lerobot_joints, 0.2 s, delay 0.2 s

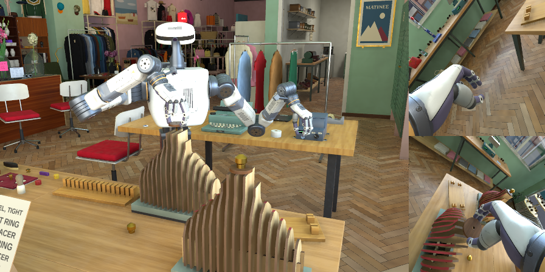R joints 84 35 -57 102 75 -85 24, 562 -80 360, 1 1 -100, 78 63 2, 51, tips 15 10 124, 23 76 125, 7 75 125, -10 42 56, -22 41 51. L joints -25 37 66 132 53 -100 11, 284 546 207, 0 0 -100, -88 -47 0, 23, tips 15 -28 124, 23 -66 126, 6 -66 125, -10 -40 66, -22 -39 60. Torso joints 674. Base. Camera 1807 -250 637, -94 20 -26, 21 98 -1
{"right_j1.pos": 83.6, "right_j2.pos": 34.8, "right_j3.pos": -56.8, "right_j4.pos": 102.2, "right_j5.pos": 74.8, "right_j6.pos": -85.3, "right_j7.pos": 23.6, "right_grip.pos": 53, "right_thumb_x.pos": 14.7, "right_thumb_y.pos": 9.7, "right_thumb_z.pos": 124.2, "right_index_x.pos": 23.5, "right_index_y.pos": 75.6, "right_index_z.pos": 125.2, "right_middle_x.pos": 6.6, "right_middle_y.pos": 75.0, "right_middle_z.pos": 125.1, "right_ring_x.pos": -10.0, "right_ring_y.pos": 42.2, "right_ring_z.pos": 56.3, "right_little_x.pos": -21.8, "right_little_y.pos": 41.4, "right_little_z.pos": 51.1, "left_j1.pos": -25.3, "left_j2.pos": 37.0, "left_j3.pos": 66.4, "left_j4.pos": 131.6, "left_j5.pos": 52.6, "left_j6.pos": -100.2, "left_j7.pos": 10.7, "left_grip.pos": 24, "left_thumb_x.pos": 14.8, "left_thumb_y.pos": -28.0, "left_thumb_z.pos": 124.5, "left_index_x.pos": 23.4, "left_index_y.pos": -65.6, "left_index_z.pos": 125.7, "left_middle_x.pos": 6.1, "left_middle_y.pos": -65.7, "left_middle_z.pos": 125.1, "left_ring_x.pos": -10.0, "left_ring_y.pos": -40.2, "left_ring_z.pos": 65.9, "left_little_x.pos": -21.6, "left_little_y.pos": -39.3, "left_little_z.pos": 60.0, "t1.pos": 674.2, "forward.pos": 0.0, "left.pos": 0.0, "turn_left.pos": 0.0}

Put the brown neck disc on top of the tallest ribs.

{"right_j1.pos": 82.3, "right_j2.pos": 35.1, "right_j3.pos": -57.2, "right_j4.pos": 102.9, "right_j5.pos": 73.9, "right_j6.pos": -84.3, "right_j7.pos": 23.7, "right_grip.pos": 37, "right_thumb_x.pos": 15.8, "right_thumb_y.pos": 23.0, "right_thumb_z.pos": 123.9, "right_index_x.pos": 23.4, "right_index_y.pos": 70.1, "right_index_z.pos": 124.4, "right_middle_x.pos": 6.5, "right_middle_y.pos": 69.5, "right_middle_z.pos": 123.9, "right_ring_x.pos": -10.3, "right_ring_y.pos": 41.6, "right_ring_z.pos": 56.4, "right_little_x.pos": -21.1, "right_little_y.pos": 40.6, "right_little_z.pos": 51.9, "left_j1.pos": -25.3, "left_j2.pos": 37.0, "left_j3.pos": 66.4, "left_j4.pos": 131.6, "left_j5.pos": 52.6, "left_j6.pos": -100.1, "left_j7.pos": 10.7, "left_grip.pos": 24, "left_thumb_x.pos": 14.8, "left_thumb_y.pos": -27.0, "left_thumb_z.pos": 124.6, "left_index_x.pos": 22.7, "left_index_y.pos": -65.7, "left_index_z.pos": 125.7, "left_middle_x.pos": 6.1, "left_middle_y.pos": -65.8, "left_middle_z.pos": 125.0, "left_ring_x.pos": -10.5, "left_ring_y.pos": -39.8, "left_ring_z.pos": 66.7, "left_little_x.pos": -21.4, "left_little_y.pos": -39.3, "left_little_z.pos": 60.1, "t1.pos": 674.2, "forward.pos": 0.0, "left.pos": 0.0, "turn_left.pos": 0.0}
